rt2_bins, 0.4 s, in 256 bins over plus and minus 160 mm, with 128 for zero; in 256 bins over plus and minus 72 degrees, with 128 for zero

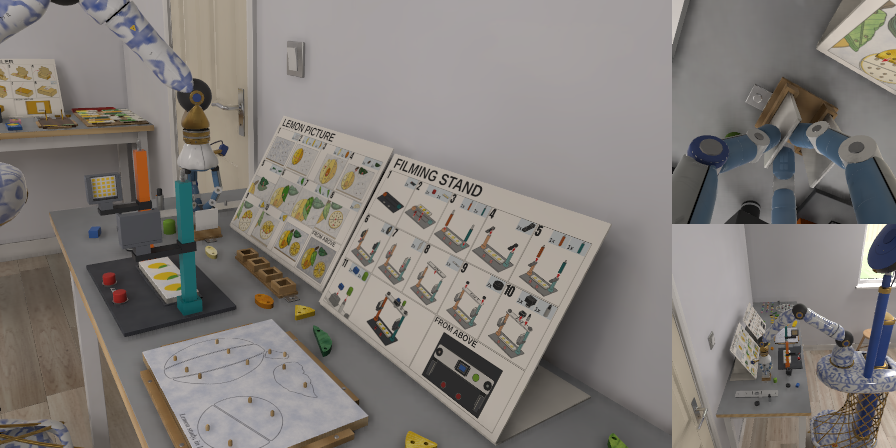R 576 -49 69, 1 0 -100, -1 -100 0, 9, tips 0 -12 147, 12 6 147, -11 6 147. Base. Camera 167 -1270 476, 51 79 -33, 85 -53 4

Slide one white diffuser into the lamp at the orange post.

0 128 128 128 128 128 128 255 128 127 128 128 128 128 133 126 128 128 128 128
